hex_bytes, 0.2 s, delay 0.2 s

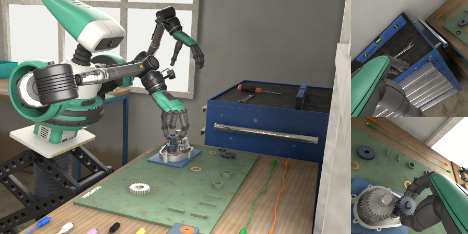R 9 329 1169, 0 100 0, 79 0 -61, 34, tips 13 22 124, 24 70 125, 6 72 125, -10 43 56, -22 42 51. L 49 156 1608, 0 100 0, -92 0 39, 96, tips 15 12 123, 21 -106 124, 4 -106 125, -13 -107 122, -28 -104 102. Base. Camera 422, 1 23 97, 100 -5 0

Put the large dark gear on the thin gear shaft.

8077FF844800800800C907F274B82180D85880980186681A800800800800800800800800800800800800000800800800800800800800800800800800800800800800800800800
